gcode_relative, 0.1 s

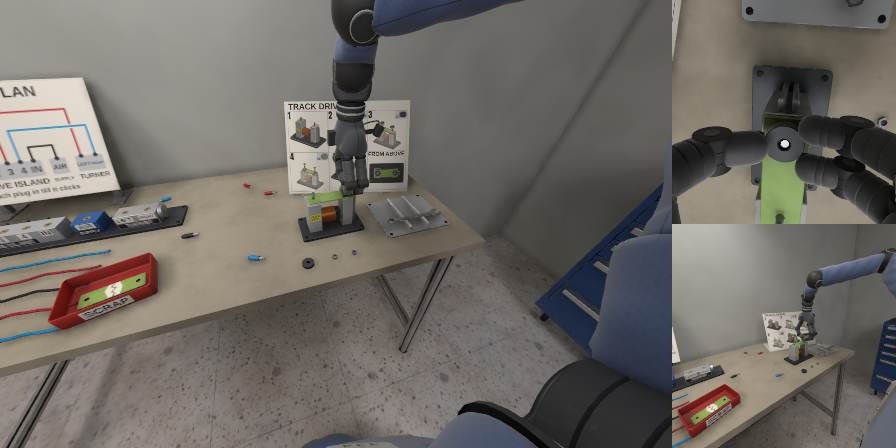R 636 -178 122, 6 1 -100, -100 -6 -6, 19, tips 0 -22 159, 15 19 160, -15 19 160. Base. Head -14 40. Camera 137 -25 433, 74 -18 -65, -24 -97 0

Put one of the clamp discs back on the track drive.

G91 G1 X0.2 Y0.1 Z-3.4 A0.0 B0.0 C0.0 S4.2
